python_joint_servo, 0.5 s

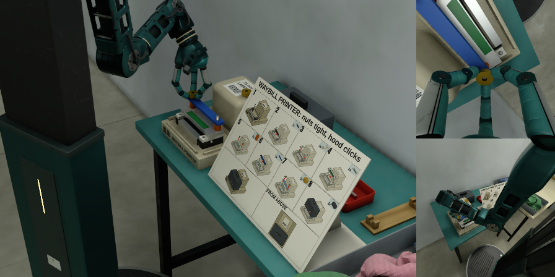R joints -10 1 101 -41 -106 -90, 381 -17 134, 1 0 -100, 1 100 0, 24, tips 0 -22 152, 16 9 152, -18 10 152. Torso joints 828. Base. Camera -842 -956 994, 68 49 -55, 59 -81 0
arm.servo_j([-0.173, 0.020, 1.770, -0.716, -1.850, -1.571])
arm.gripper.move(0.024)
arm.move_thumb(0.000, -0.022, 0.152)
arm.move_index(0.016, 0.009, 0.152)
arm.move_middle(-0.018, 0.010, 0.152)
torso.move(0.828)
base.move(0.000, 0.000, 0.000)

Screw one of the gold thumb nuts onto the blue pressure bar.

arm.servo_j([-0.151, -0.098, 1.897, -0.616, -1.462, -2.079])
arm.gripper.move(0.030)
arm.move_thumb(0.000, -0.025, 0.152)
arm.move_index(0.018, 0.011, 0.152)
arm.move_middle(-0.020, 0.012, 0.152)
